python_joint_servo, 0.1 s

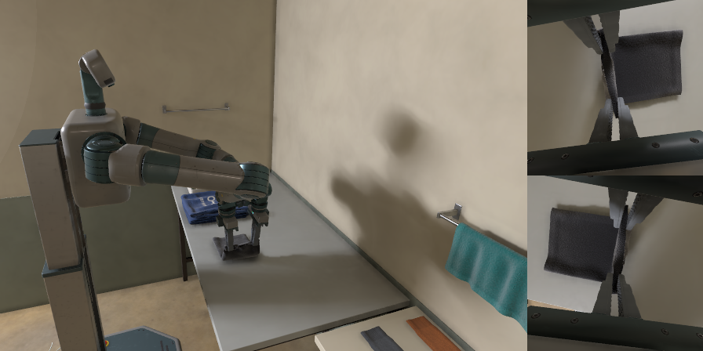R joints 85 24 -122 113 -115 56 -82, 497 -72 85, 7 10 -99, 0 -100 -10, 11. L joints 72 -1 -97 65 77 -83 -112, 610 -71 84, -6 10 -99, 1 99 10, 11. Torso joints 833. Base. Camera 134 -1294 900, 36 86 -36, 92 -38 2
right.servo_j([1.480, 0.416, -2.125, 1.968, -2.010, 0.984, -1.425])
right.gripper.move(0.011)
left.servo_j([1.253, -0.025, -1.698, 1.128, 1.347, -1.447, -1.951])
left.gripper.move(0.011)
torso.move(0.833)
base.move(0.000, 0.000, 0.000)

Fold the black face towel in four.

right.servo_j([1.509, 0.341, -2.118, 1.949, -1.953, 1.039, -1.398])
right.gripper.move(0.005)
left.servo_j([1.272, 0.056, -1.688, 1.229, 1.370, -1.418, -1.941])
left.gripper.move(0.006)
